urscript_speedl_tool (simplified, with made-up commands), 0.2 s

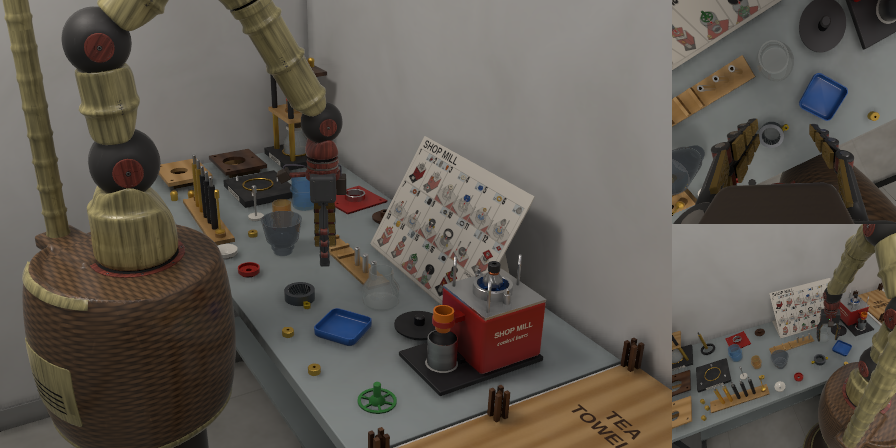R -37 765 1487, 0 100 -1, 0 -1 -100, 81. Camera 907, -1 43 90, 100 2 0

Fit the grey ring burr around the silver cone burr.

speedl(in_tool([-0.140, -0.091, 0.140, 0.02, 0.02, -1.10]), a=5)
rq_move(98)
